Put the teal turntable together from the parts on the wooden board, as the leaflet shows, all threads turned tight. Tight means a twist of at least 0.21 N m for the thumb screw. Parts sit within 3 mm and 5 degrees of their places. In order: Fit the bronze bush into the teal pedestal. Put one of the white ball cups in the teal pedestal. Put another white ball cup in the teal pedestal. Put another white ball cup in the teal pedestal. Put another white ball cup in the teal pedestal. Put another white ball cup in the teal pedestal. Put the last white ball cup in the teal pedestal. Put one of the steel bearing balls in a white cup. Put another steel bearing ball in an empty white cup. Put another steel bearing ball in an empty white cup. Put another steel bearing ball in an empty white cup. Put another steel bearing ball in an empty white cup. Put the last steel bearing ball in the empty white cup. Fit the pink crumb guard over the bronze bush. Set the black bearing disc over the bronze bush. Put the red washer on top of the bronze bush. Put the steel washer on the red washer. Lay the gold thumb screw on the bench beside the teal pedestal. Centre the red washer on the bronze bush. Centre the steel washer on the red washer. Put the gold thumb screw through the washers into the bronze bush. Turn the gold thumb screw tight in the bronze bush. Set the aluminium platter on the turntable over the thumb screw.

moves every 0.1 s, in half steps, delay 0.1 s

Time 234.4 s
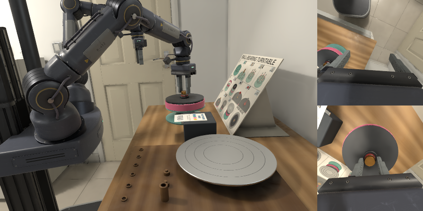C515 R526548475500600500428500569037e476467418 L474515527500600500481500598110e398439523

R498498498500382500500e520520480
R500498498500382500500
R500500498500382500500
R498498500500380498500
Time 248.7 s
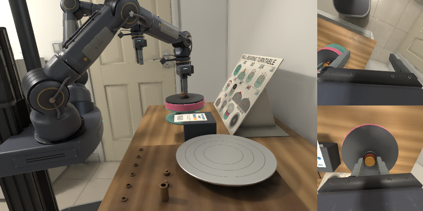C515 R526549475500600500483500599037e474466421 L474515527500600500481500598110e398439523

R498500498500380500500
R498498498500380500500
R498498498500382500500
R498498498500382500500
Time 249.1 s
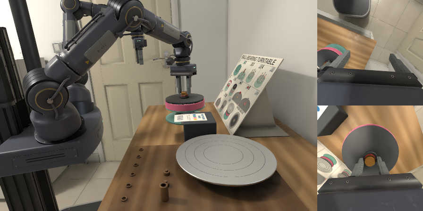C515 R526549474500600500415500553037e477468417 L474515527500600500481500598110e398439523

R498498500500380500500
R500498498500380500500e520522482
R500500498500382500500
R498500498500380500500
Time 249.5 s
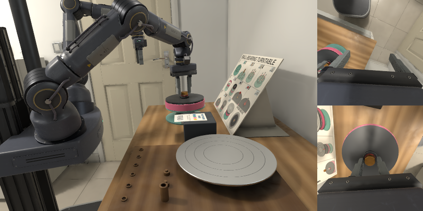C515 R526549475500600500404500474037e480471413 L474515527500600500481500598110e398439523

R498498500500384500500
R498498498500380500500
R498500498500380500500
R498500498500380500500
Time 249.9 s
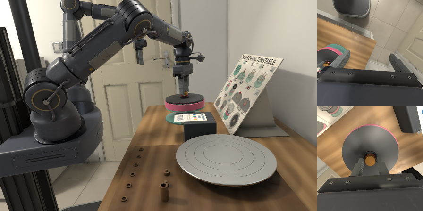C515 R526549474500600500465500406037e484475410 L474515527500600500481500598110e398440523

R498498498500382500500
R500498498502388500500
R498498500502428500500
R498500498500470500500
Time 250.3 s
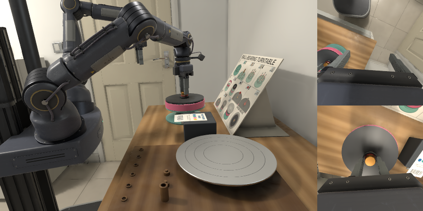C515 R526549475500600500535500406037e485477409 L474515527500600500481500598110e398440523

hold
R498498500500500498463
R498498500
hold
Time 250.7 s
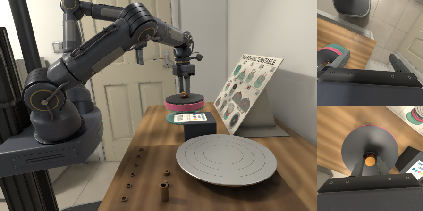C515 R526549475500600500547500412037e486478408 L474515527500600500481500598110e398440523

hold
hold
hold
R498498500500508500500e504508498
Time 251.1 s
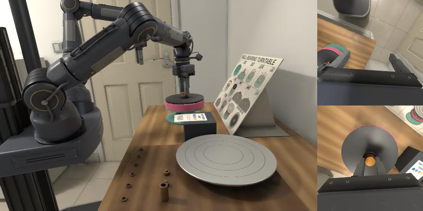C515 R526549474500600500547500412028e486478408 L474515527500600500481500598110e398440523

R498498500500546500500
R498498498502590500500
R498498498502614500500
R498498498502620500500
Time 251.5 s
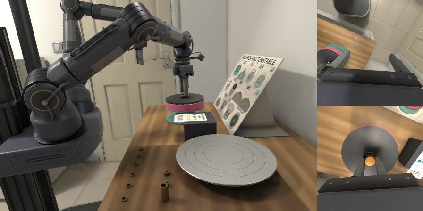C515 R526549474500600500507500400028e485476409 L474515527500600500481500598110e398440523

R498498498500618500500
R498498500500618500500
R498498498500618500500
R498498498500616500500
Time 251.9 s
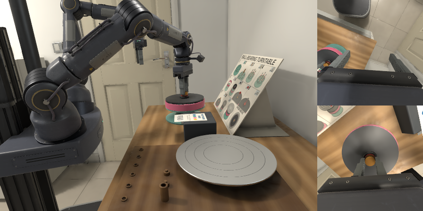C515 R526549474500600500438500421028e482473411 L474515527500600500481500598110e398440523

R498498498500618500500
R498498498500620500500e490490512
R498498498500622500500
R498498498500618500500
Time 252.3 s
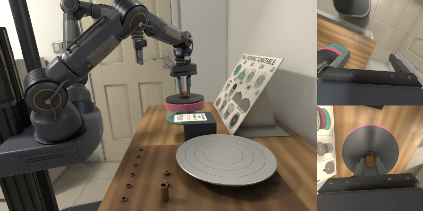C515 R526549475500600500400500493028e480470414 L474515527500600500481500598110e398440523

R498498498500618500500
R498498498500616500500
R498498498500620500500
R496498498500620500500
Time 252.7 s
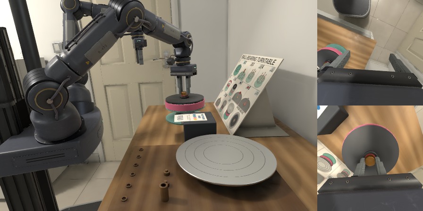C515 R526549475500600500427500568028e477468418 L474515527500600500481500598110e398439523

R496498498500620500500
R496498498500618500500
R496498498500620500500
R498498498500612500500
